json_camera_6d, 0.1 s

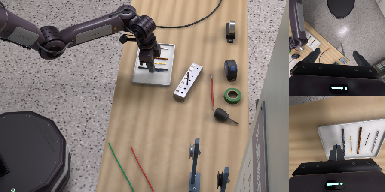R 28 -105 1827, 15 64 75, 17 -76 62, 3. L -226 -530 1669, 3 59 80, -54 -67 51, 110. Camera 2295, -3 -59 -80
{"right": {"position": [0.028, -0.105, 1.827], "rotation": [-0.974, -0.037, 0.222, 0.171, -0.764, 0.622], "gripper": 0.003}, "left": {"position": [-0.226, -0.530, 1.669], "rotation": [-0.839, 0.450, -0.305, -0.543, -0.668, 0.509], "gripper": 0.110}}

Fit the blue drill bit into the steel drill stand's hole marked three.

{"right": {"position": [0.035, -0.110, 1.820], "rotation": [-0.989, 0.042, 0.139, 0.070, -0.701, 0.710], "gripper": 0.006}, "left": {"position": [-0.226, -0.530, 1.669], "rotation": [-0.839, 0.450, -0.305, -0.543, -0.668, 0.509], "gripper": 0.110}}
